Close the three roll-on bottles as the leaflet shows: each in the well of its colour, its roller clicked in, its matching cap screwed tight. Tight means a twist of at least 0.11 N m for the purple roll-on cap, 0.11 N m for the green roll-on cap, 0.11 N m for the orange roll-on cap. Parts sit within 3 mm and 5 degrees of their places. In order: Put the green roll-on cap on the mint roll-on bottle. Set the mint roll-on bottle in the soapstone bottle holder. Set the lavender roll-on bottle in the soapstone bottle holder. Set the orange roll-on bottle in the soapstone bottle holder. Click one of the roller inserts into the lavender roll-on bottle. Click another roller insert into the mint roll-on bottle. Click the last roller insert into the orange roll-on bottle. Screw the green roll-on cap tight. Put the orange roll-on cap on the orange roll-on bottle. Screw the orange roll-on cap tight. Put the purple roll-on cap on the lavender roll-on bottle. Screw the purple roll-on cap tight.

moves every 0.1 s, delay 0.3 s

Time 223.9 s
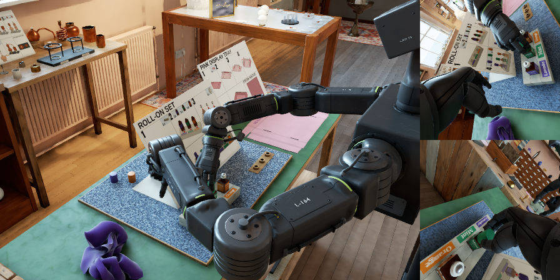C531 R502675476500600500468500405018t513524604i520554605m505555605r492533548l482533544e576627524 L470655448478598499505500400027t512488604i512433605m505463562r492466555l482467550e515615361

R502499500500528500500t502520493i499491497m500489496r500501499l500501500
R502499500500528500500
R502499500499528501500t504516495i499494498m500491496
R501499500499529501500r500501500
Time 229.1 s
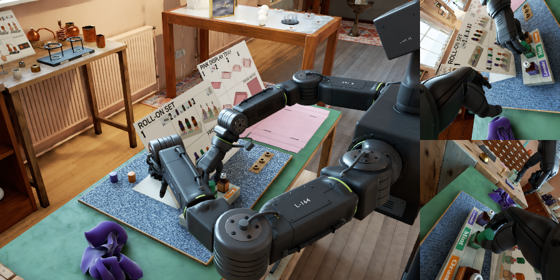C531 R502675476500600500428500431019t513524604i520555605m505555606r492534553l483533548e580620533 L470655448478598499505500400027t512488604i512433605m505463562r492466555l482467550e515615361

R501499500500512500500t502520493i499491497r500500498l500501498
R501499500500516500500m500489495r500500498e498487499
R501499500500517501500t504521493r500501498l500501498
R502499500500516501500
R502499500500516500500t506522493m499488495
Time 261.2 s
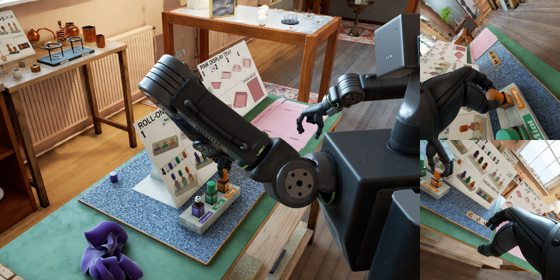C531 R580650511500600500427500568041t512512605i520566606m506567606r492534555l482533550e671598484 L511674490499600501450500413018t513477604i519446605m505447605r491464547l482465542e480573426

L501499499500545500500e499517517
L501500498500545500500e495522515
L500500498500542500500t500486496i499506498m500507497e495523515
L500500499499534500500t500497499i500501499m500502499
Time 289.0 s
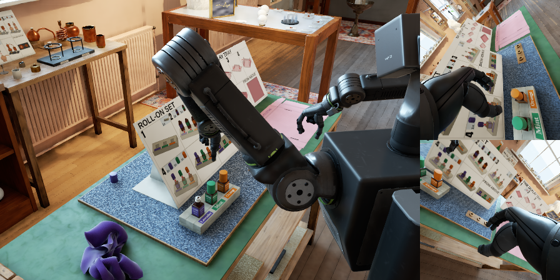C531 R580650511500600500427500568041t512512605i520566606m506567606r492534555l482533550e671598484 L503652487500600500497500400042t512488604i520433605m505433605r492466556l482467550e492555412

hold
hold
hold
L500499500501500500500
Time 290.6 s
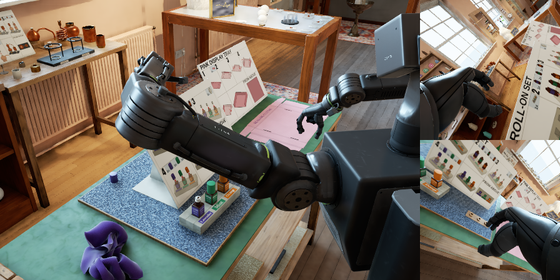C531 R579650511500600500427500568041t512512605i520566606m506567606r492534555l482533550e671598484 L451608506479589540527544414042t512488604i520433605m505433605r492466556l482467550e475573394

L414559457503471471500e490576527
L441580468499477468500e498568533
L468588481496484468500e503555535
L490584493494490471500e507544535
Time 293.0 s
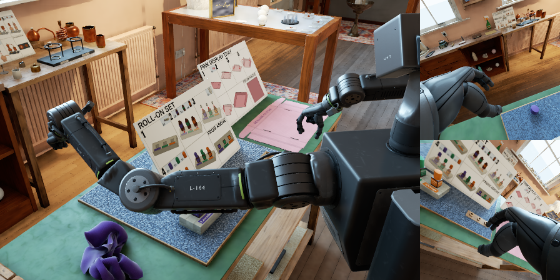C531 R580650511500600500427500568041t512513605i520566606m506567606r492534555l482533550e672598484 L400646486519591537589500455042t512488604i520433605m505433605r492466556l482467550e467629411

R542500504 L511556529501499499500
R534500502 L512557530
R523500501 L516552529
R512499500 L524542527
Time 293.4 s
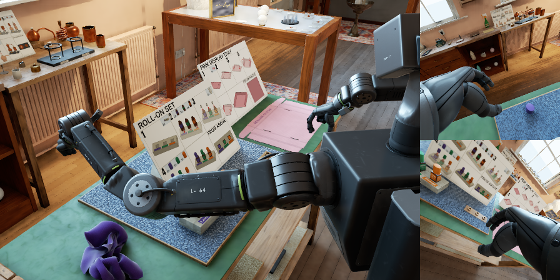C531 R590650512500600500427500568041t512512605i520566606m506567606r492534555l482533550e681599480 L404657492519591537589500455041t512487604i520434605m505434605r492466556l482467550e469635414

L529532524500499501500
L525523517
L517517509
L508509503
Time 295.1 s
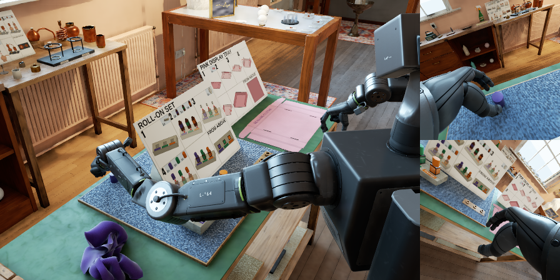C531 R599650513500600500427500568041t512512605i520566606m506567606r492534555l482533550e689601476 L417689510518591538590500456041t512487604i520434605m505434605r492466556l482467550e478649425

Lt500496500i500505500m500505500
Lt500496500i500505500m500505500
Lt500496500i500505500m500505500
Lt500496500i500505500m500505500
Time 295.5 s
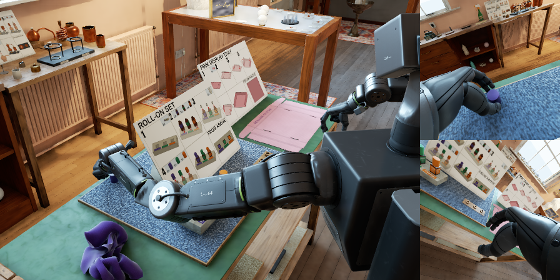C531 R599650513500600500427500568041t512512605i520566606m506567606r492534555l482533550e689601476 L417692512518591538590500456031t512483604i520439605m505439605r492466556l482467550e479650427

Lt500496500i500505500m500505500
Lt500499500i500501500m500501500
Lt501493498i499502499m500502498r500500499
Lt501487497i499504499m500504498r500500497l500500498
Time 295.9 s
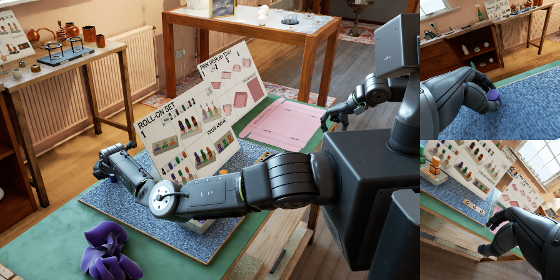C531 R599650513500600500427500568041t512512605i520566606m506567606r492534555l482533550e689601476 L417692512518591538590500457022t513479605i520445605m505445605r492466556l482467550e479650427

Lt501484496i499507498m500507497
L501494498t501486496i499507498
L500488497t501486496i499509497m500508497r500500498l501500498
L496479491500501500500r500500498
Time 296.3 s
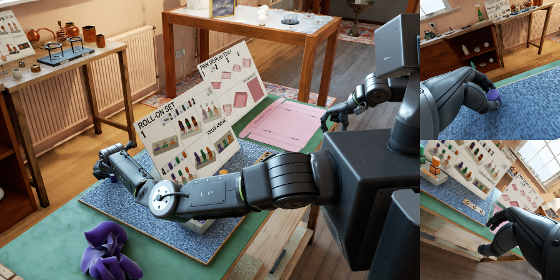C531 R599650513500600500427500568041t512512605i520566606m506567606r492534555l482533550e689601476 L417692512518591538590500457020t513478604i520445605m505445605r492466555l482467550e479650427

L492473483500503500500i499508498r500500498l501500498
L488471471500506500500
L487472461501508500500t501485496r500500498l500500498
L495473457501510500500
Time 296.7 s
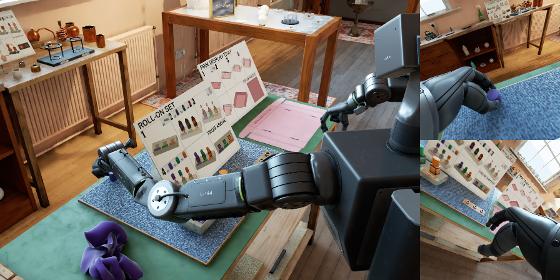C531 R599650513500600500427500568041t512512605i520566606m506567606r492534555l482533550e689601476 L417689511518591538590500456019t513478604i521446605m506446605r492466552l483467547e478649425

L506474457500511500500
L518476463500512500500r500499498l500499498e490493452
Re499496500 L525479469500511500500
L524485478500509499500
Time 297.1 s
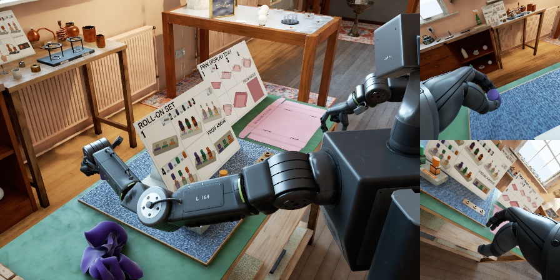C531 R599650513500600500427500568041t512512605i520566606m506567606r492534555l482533550e689601476 L413680499521591537586501449019t513478604i521446605m506446605r492466550l483467545e473646414

L519490485
L511495492500503499500t502485496r499499499l500499499
L505498496
Lt502487497i498506498m499506498
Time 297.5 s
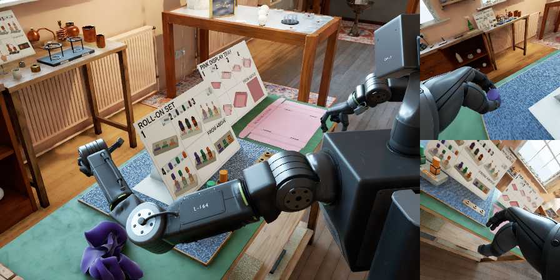C531 R599650513500600500427500568041t512512605i520566606m506567606r492534555l482533550e689600475 L420673488525591534579501439019t512478604i521446605m506446605r492466548l482466543e471645398

Lt502489497i498505498m499505498r500499500
hold
Lm500505499
L502499500t500489498 B500500501
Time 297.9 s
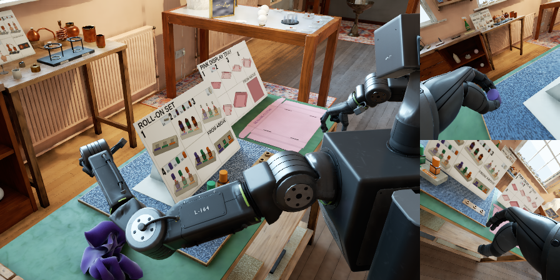C531 R599650513500600500427500568041t512512605i520566606m506567606r492534555l482533550e689600475 L422672486526591533578501437019t513478604i521446605m506446605r491465547l482465542e471645396

L503499502500501500500 B500500502
L505499504 B500500504
L506499506500501500500 B500501505
L507499508500501500500 B500501507
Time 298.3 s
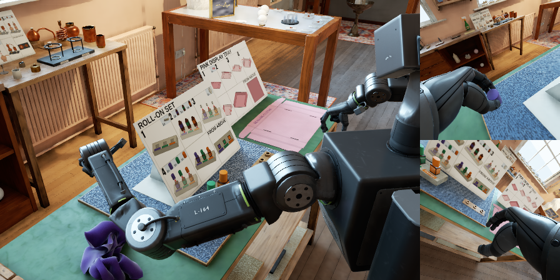C531 R599650513500600500427500568041t512512605i520566606m506567606r492534555l482533550e689600476 L422672486526591533578501437020t514478604i519445605m505446605r492464547l482465542e471645396

L508499510500502500500 B500501508
L510499512500503500500 B500501510
L512498515 B500501511
L513499516500503500500 B501501512
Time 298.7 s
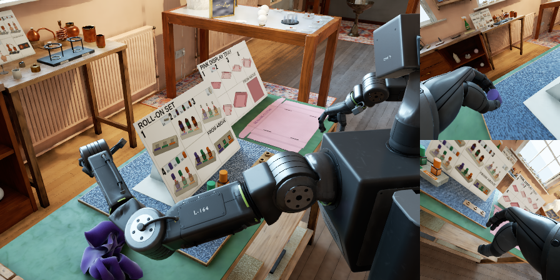C531 R597650513500600500426500567041t512512605i520566606m506567606r492534555l482533550e687600477 L422672486526591533578500437020t513478605i519446605m505446606r492464547l482465542e471645395

L514499518500503500500 B501501513
L515499520500504500500t499489497i500506499 B500501515
L517499522501504500500 B500501517
L518498523501504500500 B500501518
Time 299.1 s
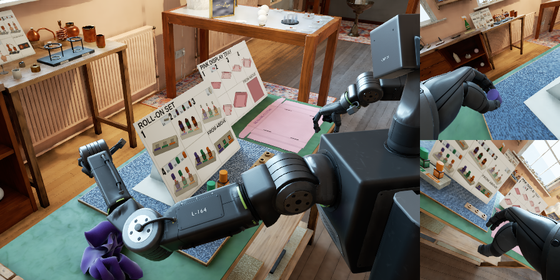C531 R593650513500600500424500565041t512512605i520566606m506567606r492534555l482533550e684600480 L422672485526591533578500437020t513478605i519446605m505446606r492464547l482465542e470645395

L519498525501504500500 B500502518
L519498527500505500500 B500502519
L520499528500505500500 B501502520
L521499530500505500500 B501501521
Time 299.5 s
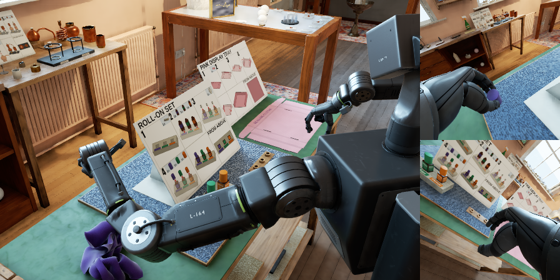C531 R586650513500600500421500561041t512512605i520566606m506567606r492534555l482533550e679600484 L422672485526591533578500437020t512478605i520446605m505446606r492464547l482465542e469645394

L523499531501505500500 B501502522
L524498532501506500500 B500502523
L524498532501506500500 B500502524
L524498533500506500500 B500502524
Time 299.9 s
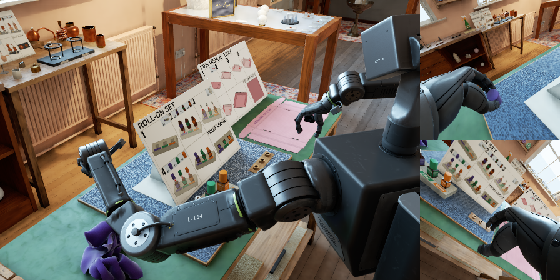C531 R578650513500600500417500556041t512512605i520566606m506567606r492534555l482533550e672600489 L421672485527591532578500437019t512478605i520446605m505446606r492464547l482465542e469647395

L525499534500506500500 B501502524
L526499535500506500500t502489497 B501502525
L526499535501506500500 B500502525
L526498535501506500500 B500502525
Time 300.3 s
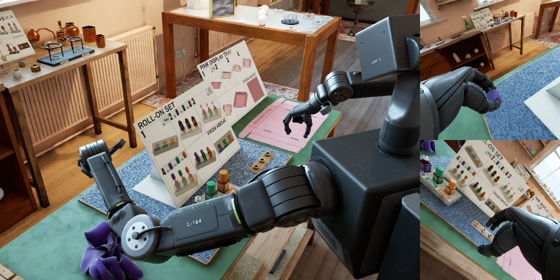C531 R569650511500600500414500550041t512512605i520566606m506567606r492534555l482533550e664600494 L421672485527591533578500437019t512478605i520446605m505446606r492464547l482465542e469648395

L526498534501506501500 B501502525
L526499535500506500500 B501502526
L526499536500506500500 B500502525
L525499536500506500500 B500502525
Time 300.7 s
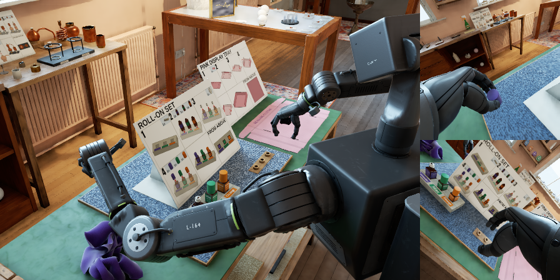C531 R559650509500600500410500544041t512512605i520566606m506567606r492534555l482533550e656600499 L422672486527591533578500437019t513478605i520446606m505446606r492464547l482465542e470649395

L526498534500506501500 B501502525
L525498534501506501500 B501502524
L524499534501506500500 B500502523
L523499533500506500500 B500502523
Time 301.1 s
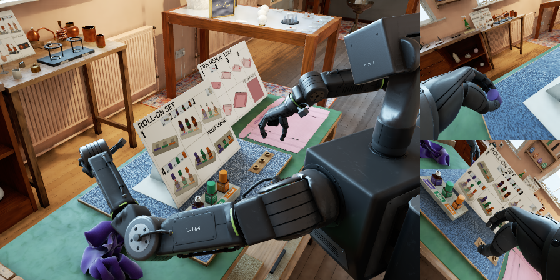C531 R549650506500600500407500537041t512512605i520566606m506567606r492534555l482533550e646600503 L422672486527591533578500437019t513478605i520446606m505446606r492464547l482465542e471649396

L523498531500506500500 B500502523
L523499530500505500500 B501502522
L522499529500505500500 B501502521
L521499528500505500500 B500502520
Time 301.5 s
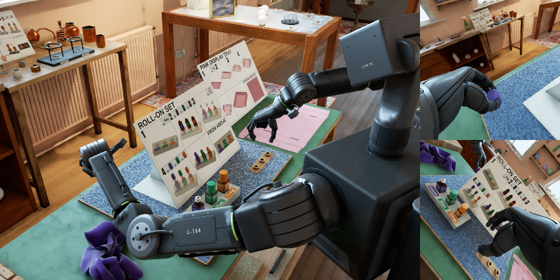C531 R540650502500600500405500530041t512512605i520566606m506567606r492534555l482533550e637600507 L422672486527591533577500437019t513478605i520446606m505446606r492464547l482465542e472649397

L520499527500505500500 B500502519
L519498525501504500500 B500502518
L518498524501504500500 B501501517
L516499522501504501500 B500501516
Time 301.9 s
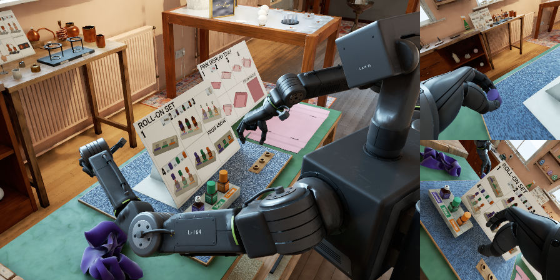C531 R532650499500600500403500524041t512512605i520566606m506567606r492534555l482533550e629600509 L422672486527591532577500436019t513478605i520446606m505446606r492464547l482465542e473647398

L516499521500504501500 B500501514
L515499518 B500501513
L513498515500502500500 B501501512
L511499514500502500500 B500501511
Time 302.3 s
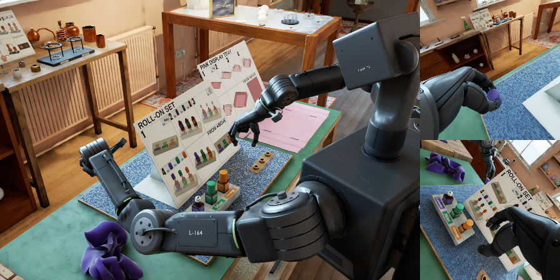C531 R526650495500600500402500519041t512512605i520566606m506567606r492534555l482533550e622600511 L422672487527591533577500436019t513478605i520446606m505446606r492464547l482465542e474646398

L509499513500502500500 B500501509
L509499511500502500500 B500501507
L508499508500502500500 B500500506
L506499505 B500500505
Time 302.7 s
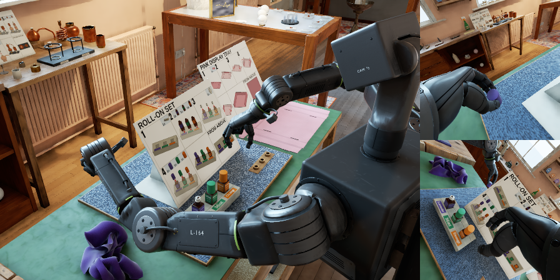C531 R522650493500600500401500516041t512512605i520566606m506567606r492534555l482533550e617600511 L422672487527591533577500437019t513478605i520446606m505446606r492464547l482465542e475644399

L505499504
B500500501
hold
hold
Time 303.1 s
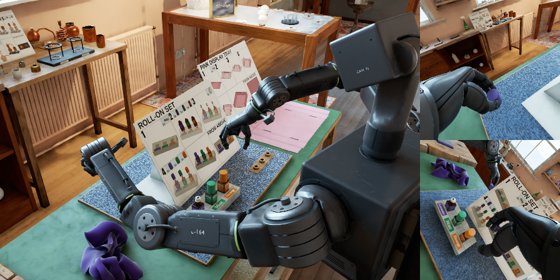C531 R520650492500600500401500514041t512512605i520566606m506567606r492534555l482533550e615600512 L423672487527591532577500436019t513478605i520446606m505446606r492464547l482465542e476643399

L505498493
L509498485
L516496471500501500500
L525494458500502500500t501488497m499507497
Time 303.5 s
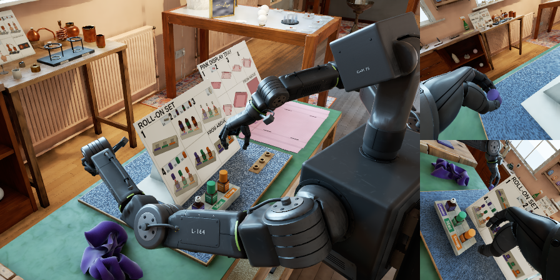C531 R520650491500600500401500514041t512512605i520566606m506567606r492534555l482533550e615600512 L423672488527591533577500436019t513478605i520446606m505446606r492464547l482465542e476643400

L537492448t501486496i499506498e496529439
L547490444500503500500t501485496i499507498m500508496e492516427
L558490447500504499500m500507497e490502425
L566491454e491492433
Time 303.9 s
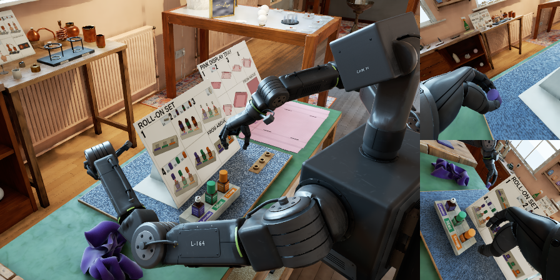C531 R520650492500600500401500514041t512512605i520566606m506567606r492534555l482533550e615600512 L428671480526591533577501436019t513478605i520446606m505446606r492464547l482465542e475651390

L573491465499504498500e492486447
L577491476499504498500e492482463
L579491488499504498500e492482483
L579491499499504498500e490482501
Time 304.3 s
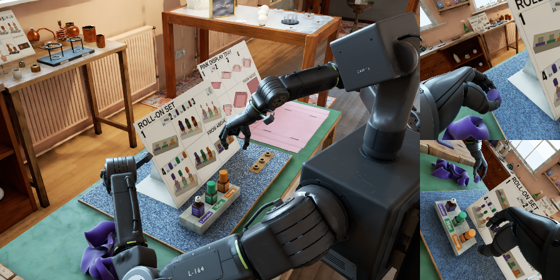C531 R520650491500600500401500514041t512512605i520566606m506567606r492534555l482533550e615599512 L446667462526591533575502434019t513478605i521446605m505447605r492464547l482465542e473654364

L573494508e489483517
L562498512e490485525
L544503512500502499500e492488523
L528507508e495491516
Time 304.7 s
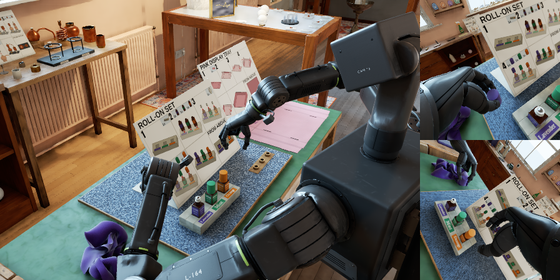C531 R520650491500600500401500514041t512512605i520566606m506567606r492534555l482533550e615599512 L473664457528591531573501432019t513478605i521446605m505447605r492464547l482465542e470648355

L513506504e497494507
hold
hold
L501500499
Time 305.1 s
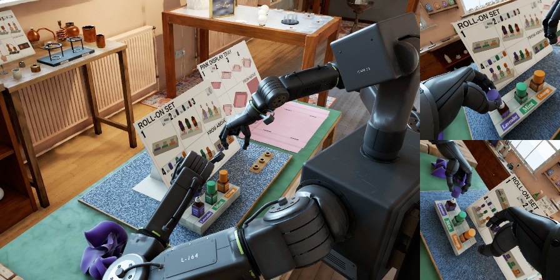C531 R520650492500600500401500514041t512512605i520566606m506567606r492534555l482533550e615600512 L490665461529591530572500430019t513478605i521446605m505447605r492464547l482465542e467644362

hold
hold
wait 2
L500500499
hold
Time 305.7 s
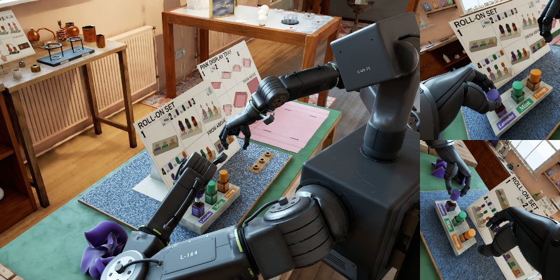C531 R520650491500600500401500514041t512512605i520566606m506567606r492534555l482533550e615600512 L492666461530591530571500430019t513478605i521446605m505447605r492464547l482465542e467643363

hold
L500499499
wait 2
L501500499500500501500
L502500500500500503500e498497503
L502501500500500504500e498495505
L502502501500500504500e497494504
L501504500500500503500e499496503
L501506499e500499501
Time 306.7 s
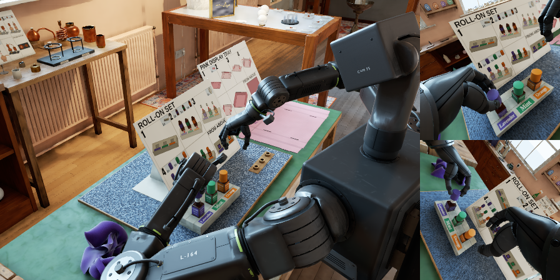C531 R520650491500600500401500514041t512512605i520566606m506567606r492534555l482533550e615600512 L491666461528591530571501430019t513478605i521446605m505447605r492464547l482465542e467643363

L501506499
L501506499
L501506499
L501506499
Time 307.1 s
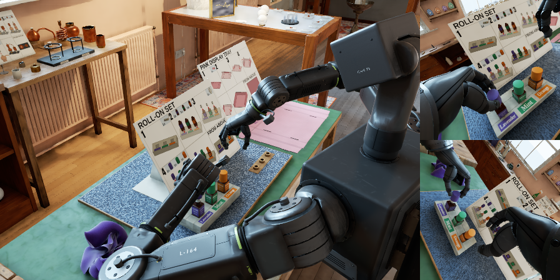C531 R520650491500600500401500514041t512512605i520566606m506567606r492534555l482533550e615600512 L492668462525592530571504430019t513478605i521446605m505447605r492464547l482465542e466641363

L501506499
L500505499
L500505500
L500505500
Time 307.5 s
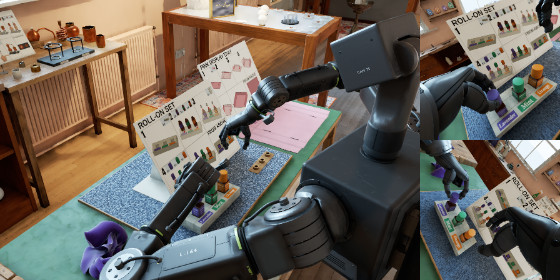C531 R520650491500600500401500514041t512512605i520566606m506567606r492534555l482533550e615600512 L492670462525592530571504430019t513478605i521446605m505447605r492464547l482465542e467642363

L501505499
hold
L501501499
L501499499
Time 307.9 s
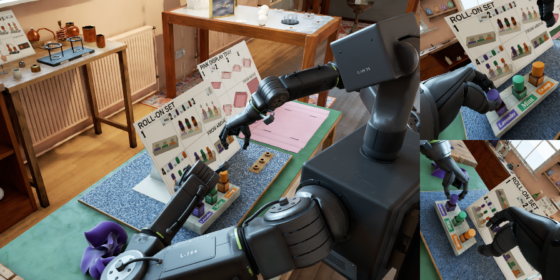C531 R520650491500600500401500514041t512512605i520566606m506567606r492534555l482533550e615600512 L491672462525592530571504430019t513478605i521446605m505447605r492464547l482465542e467643363

hold
Lt500485496i498508498m500506498
hold
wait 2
Lt500490497i499506498m500505498
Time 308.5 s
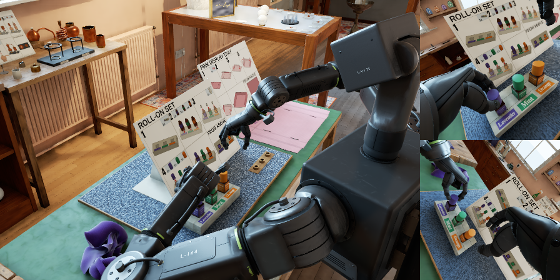C531 R520650491500600500401500514041t512512605i520566606m506567606r492534555l482533550e615600512 L492673462525592530571504430019t513478604i520446606m505446605r492464547l482465542e467644362

Lt500497499i500502499m500501499
Lt500501500i500499500m500499500
Lt500501500i500498500m500498500
Lt500502500i500498500m500498500
Lt500502500i500497500m500497500
Lt500502500i500498500m500498500
Lt500501500
L501500499499500501500t500502500i500496500m500496500r500500501l500501501
L501499500497499502500t500506500i500492500m500492500r500501504l500502504
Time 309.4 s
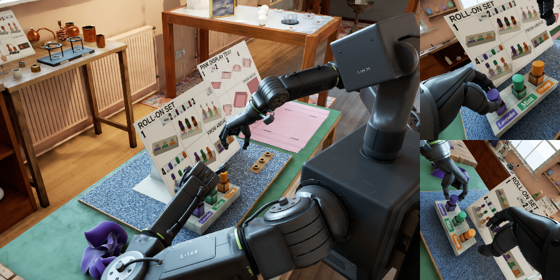C531 R520650491500600500401500514041t512512605i520566606m506567606r492534555l482533550e615600512 L492673462525592530571504430025t513481604i520443606m505444605r492464547l482465542e467644362

L501499500495498504500r500501503l500501503
L502499501491496508500r500502505l501502504e497491524
L505499503487496510500r500500503l501501504e489464537
L506499504483495513500r500499503e484427551
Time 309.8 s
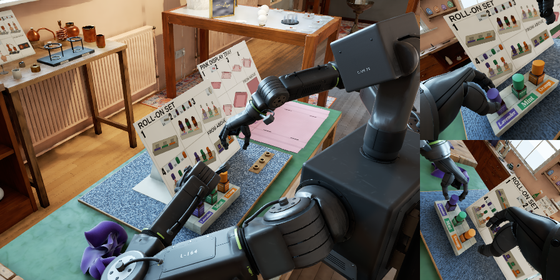C531 R520650491500600500401500514041t512512605i520566606m506567606r492534555l482533550e615600512 L492673462524593529571503430031t512483604i520439606m505439605r492464548l482466544e467644363

L503499503481494514500t500497500i500502500m500502500r500500503l500500503e491405560
Re498501500 L499498500484494513500t500494500i500506500m500505500e501414551
L497497499488495509500e507439536
L498497498493497505500t500495500i500506500m500505500
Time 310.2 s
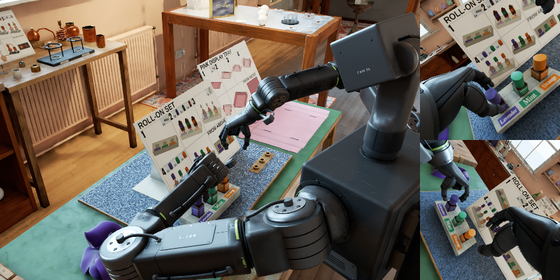C531 R520650491500600500401500514041t512512605i520566606m506567606r492534555l482533550e615600512 L493673462513598517574501433040t512487604i520434606m505435605r492465553l482468549e464633375

Lt500496500i500506500m500505500
Lt500496500i500506500m500505500
Lt500496500i500506500m500505500
Lt500496500i500507500m500505500
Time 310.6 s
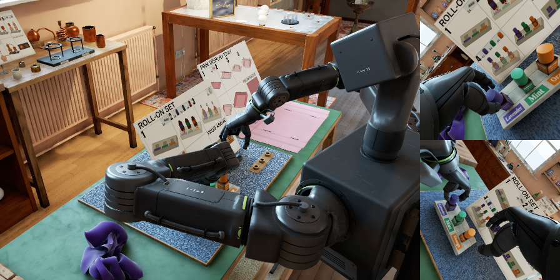C531 R520650492500600500401500514041t512512605i520566606m506567606r492534555l482533550e615600512 L492673462501600501578500437029t513482605i520440606m505439605r492466555l482468550e464609389

L502500499500501500500t500501500i500501500m500505500
L501500499500506500500t500498499i499503499m500501499e500491498
L501500499500513500500t501491498i499505498m500502499r500500499l500500499e499485494
L500500499500525500500t502484496i499508498m500504498r500500497l501500498
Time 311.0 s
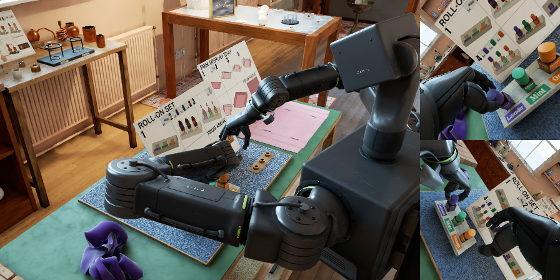C531 R520650491500600500401500514041t512512605i520566606m506567606r492534555l482533550e615600512 L492673462500600500578500438021t513479605i520445606m505445606r492466555l482468550e465609389

L501500499500536500500t501486497i499507498
L500499498500543500500t501486496i499508497l501500498
L500499498500546500500t501486496i498510497m500505498r500500498l501500498
L500499499500547499500t501484496m500506498r500500498
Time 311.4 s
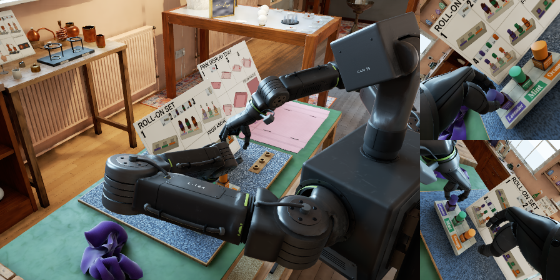C531 R520650492500600500401500514041t512512605i520566606m506567606r492534555l482533550e615600512 L492673462500600500568500427020t513478604i520446606m505447605r492466554l482468549e464605387

L501500499500547499500t501484495i498511497m500507497r500500498l500500498
L501500499500547499500r500500498l500500498
L500499499501546499500r500500498
L499499500501546499500
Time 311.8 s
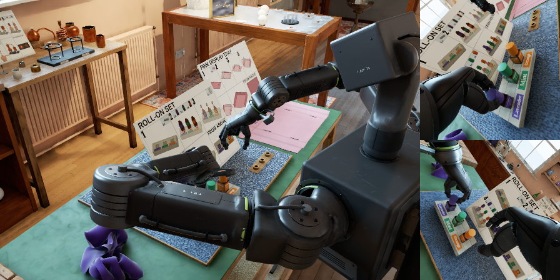C531 R520650491500600500401500514041t512512605i520566606m506567606r492534555l482533550e615600512 L492673462500600499521499402019t513477604i520446606m505447605r492466552l483468547e462604377

L499499500502546499500m500506498r500499498l500499499
L500499500501547499500
L501499499501547499500
L502499499500548499500e504523525
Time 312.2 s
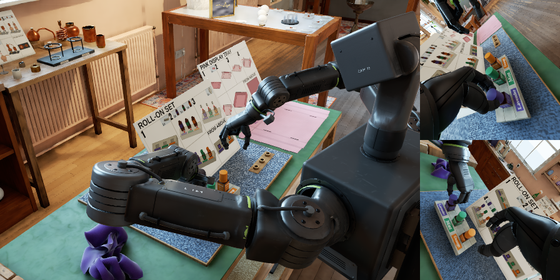C531 R520650492500600500401500514041t512512605i520566606m506567606r492534555l482533550e615600512 L492673462499600499465498406018t513477604i520446606m505447605r492466549l483468545e462601375

L502500499500547499500r499499499l500499499
L502500500500547500500e508509535
L501499500500546500500t500486496i499510497m500505498
L501499499500540500500t500494499i499504499m500502499e511501534
